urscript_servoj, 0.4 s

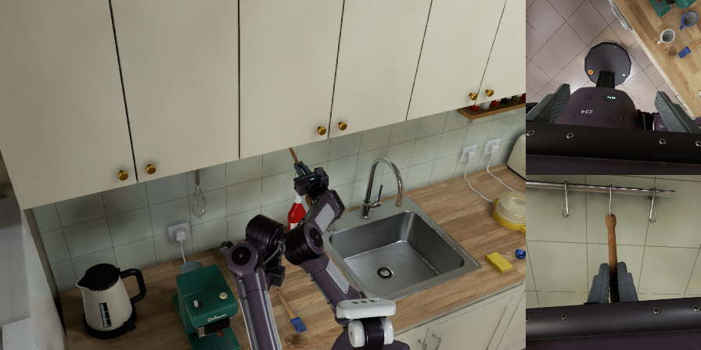R joints 139 -2 98 108 31 -44 16, 426 -723 458, 68 -73 5, -73 -67 14, 10. L joints 164 7 -118 70 45 115 -77, 307 -37 556, 0 0 -100, 0 -100 0, 110. Torso joints 754. Camera 51 702 1489, 27 -76 -59, -94 -35 2
servoj([2.4231, -0.0286, 1.7128, 1.8911, 0.5346, -0.7682, 0.2773]) # right
rq_move(231) # right
servoj([2.8633, 0.1299, -2.0533, 1.2300, 0.7851, 2.0120, -1.3391]) # left
rq_move(0) # left
set_torso([0.754])

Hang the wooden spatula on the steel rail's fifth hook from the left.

servoj([2.4944, 0.1499, 2.0820, 1.8592, -0.0777, -1.0855, 0.4483]) # right
rq_move(255) # right
servoj([2.8647, 0.1301, -2.0516, 1.2311, 0.7838, 2.0118, -1.3384]) # left
